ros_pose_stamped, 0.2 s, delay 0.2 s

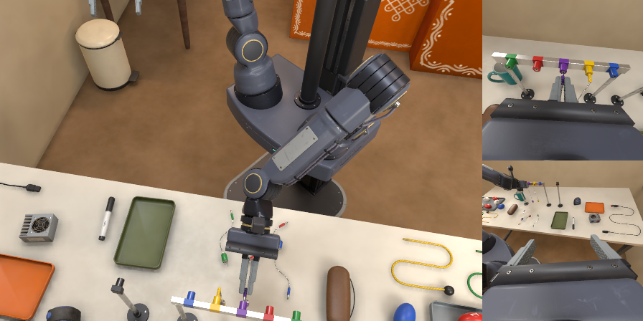R 358 -412 402, 55 67 -50, 77 -64 -1, 110. L 590 337 217, 70 50 -50, 58 -81 0, 6. Camera 783 521 1090, -39 -41 -83, -72 69 0
right_pose: {position: {x: 0.3579, y: -0.4120, z: 0.4023}, orientation: {x: -0.786, y: -0.366, z: -0.450, w: 0.214}}
right_gripper: {position: 0.1100}
left_pose: {position: {x: 0.5899, y: 0.3367, z: 0.2166}, orientation: {x: -0.825, y: -0.266, z: -0.475, w: 0.151}}
left_gripper: {position: 0.0055}

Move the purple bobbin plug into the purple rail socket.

right_pose: {position: {x: 0.3580, y: -0.4119, z: 0.4023}, orientation: {x: -0.786, y: -0.366, z: -0.450, w: 0.214}}
left_pose: {position: {x: 0.5920, y: 0.3370, z: 0.2184}, orientation: {x: -0.835, y: -0.269, z: -0.457, w: 0.146}}
left_gripper: {position: 0.0000}
